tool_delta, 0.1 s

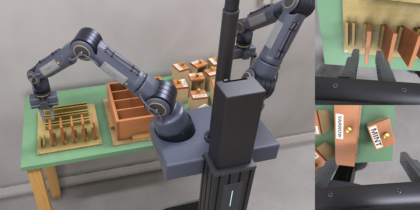R 390 902 1510, 0 100 0, 96 0 27, 110. L -478 1005 1272, 0 100 0, 97 0 24, 28. Base. Camera 1147, 0 59 81, 100 0 0

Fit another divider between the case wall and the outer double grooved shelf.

R500500500 L500501509 B500500500
